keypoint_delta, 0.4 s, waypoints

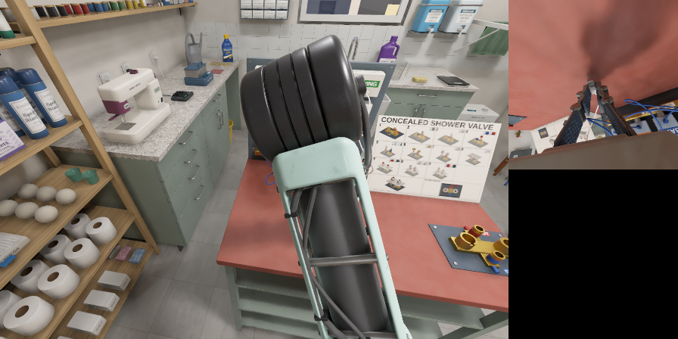R 280 589 482, 28 82 50, -87 -1 50, 13. Base. Camera 636, 0 64 77, 100 0 0

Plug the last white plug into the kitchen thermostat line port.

R518460492487509491511509480 B500500500
